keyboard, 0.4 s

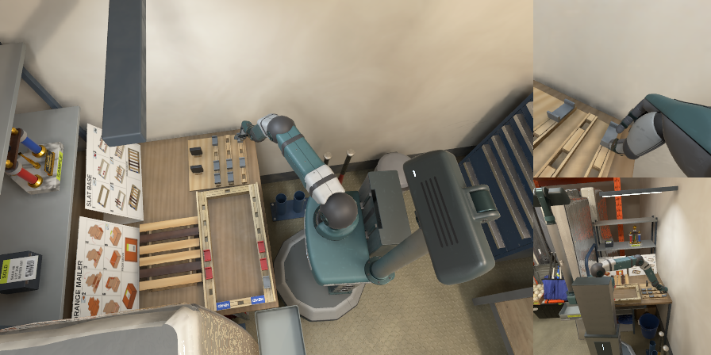R -177 1557 917, -36 93 -5, -7 3 100, 6, tips 15 32 125, 16 61 126, 6 44 74. Base. Camera 1640, -3 91 40, 100 3 0

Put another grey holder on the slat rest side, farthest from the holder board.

> a5 f15
